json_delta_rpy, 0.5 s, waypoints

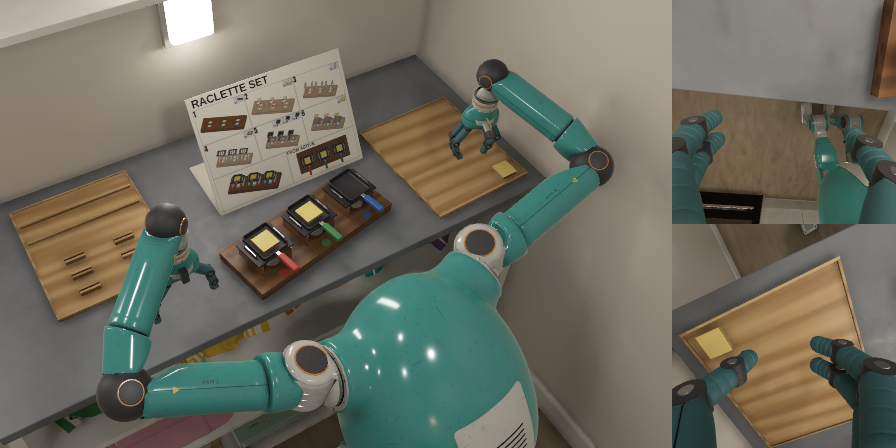R 361 -499 132, 2 2 -100, 46 89 3, 50, tips 0 -34 146, 12 33 147, -12 33 147. L 391 311 167, -2 -1 -100, -8 -100 2, 115, tips 0 67 145, 12 -66 146, -12 -65 146. Base. Camera -436 662 1431, 48 -43 -76, -63 -77 4

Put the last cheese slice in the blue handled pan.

{"right": {"position": {"x": -29.8, "y": -105.9, "z": -26.4}, "rotation": {"roll": -0.8, "pitch": 0.3, "yaw": 16.4}, "thumb": {"thumb_x": 0.0, "thumb_y": 0.6, "thumb_z": 0.0}, "index": {"index_x": 0.0, "index_y": 0.4, "index_z": 0.0}, "middle": {"middle_x": 0.0, "middle_y": -0.1, "middle_z": 0.0}}, "left": {"position": {"x": 0.0, "y": 0.0, "z": -0.1}, "thumb": {"thumb_x": 0.0, "thumb_y": -0.3, "thumb_z": 0.1}, "index": {"index_x": 0.0, "index_y": -0.2, "index_z": 0.0}, "middle": {"middle_x": 0.0, "middle_y": 0.1, "middle_z": 0.0}}, "base": {"forward": 0.0, "left": -0.1, "turn_left": 0.0}}
